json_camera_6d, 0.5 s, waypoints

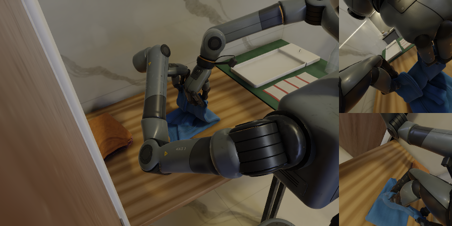R 115 -40 974, 24 66 72, -80 55 -24, 1, tips 15 34 124, 24 50 125, 6 53 125, -13 50 122. L 58 -99 1069, 24 66 71, -81 54 -23, 0, tips 16 -36 124, 24 -52 125, 6 -52 126, -13 -48 121. Base. Camera 766, -10 -74 -66
{"right": {"position": [0.115, -0.040, 0.974], "rotation": [0.550, 0.517, -0.655, -0.801, 0.548, -0.239], "gripper": 0.001, "thumb": [0.015, 0.034, 0.124], "index": [0.024, 0.050, 0.125], "middle": [0.006, 0.053, 0.125], "ring": [-0.013, 0.050, 0.122]}, "left": {"position": [0.058, -0.099, 1.069], "rotation": [0.532, 0.520, -0.668, -0.812, 0.538, -0.227], "gripper": 0.000, "thumb": [0.016, -0.036, 0.124], "index": [0.024, -0.052, 0.125], "middle": [0.006, -0.052, 0.126], "ring": [-0.013, -0.048, 0.121]}, "base": [0.000, 0.000, 0.000]}

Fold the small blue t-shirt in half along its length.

{"right": {"position": [0.141, -0.065, 0.977], "rotation": [0.550, 0.516, -0.657, -0.810, 0.520, -0.270], "gripper": 0.000, "thumb": [0.021, 0.071, 0.107], "index": [0.022, 0.030, 0.115], "middle": [0.006, 0.043, 0.119], "ring": [-0.013, 0.048, 0.121]}, "left": {"position": [0.085, -0.122, 1.074], "rotation": [0.532, 0.520, -0.668, -0.823, 0.502, -0.264], "gripper": 0.000, "thumb": [0.021, -0.069, 0.108], "index": [0.022, -0.031, 0.115], "middle": [0.006, -0.041, 0.119], "ring": [-0.013, -0.047, 0.121]}, "base": [0.000, 0.000, -0.001]}
